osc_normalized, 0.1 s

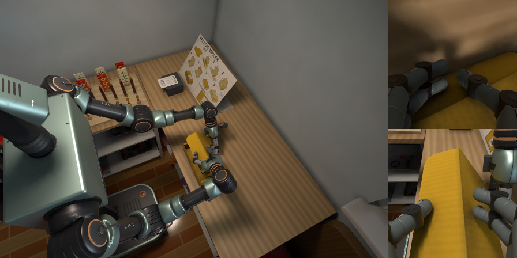R 522 -16 186, 4 81 -58, 100 0 7, 47, tips 0 -32 146, 12 31 147, -12 31 147. L 638 36 50, 7 -46 -89, -25 -87 43, 10, tips 0 14 145, 12 -13 147, -12 -13 146. Base. Camera 290 -351 1082, 23 45 -86, 91 -40 4

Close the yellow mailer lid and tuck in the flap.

[-0.017, 0.000, -0.026, 0.000, -0.051, 0.000, 0.49, 0.000, 0.028, -0.007, 0.000, -0.021, -0.004, 0.000, -0.018, -0.004, -0.001, -0.001, -0.003, 0.000, 0.000, 0.000, 0.85, 0.000, 0.000, 0.000, 0.000, 0.000, 0.000, 0.000, 0.000, 0.000, 0.000, 0.000, 0.000]
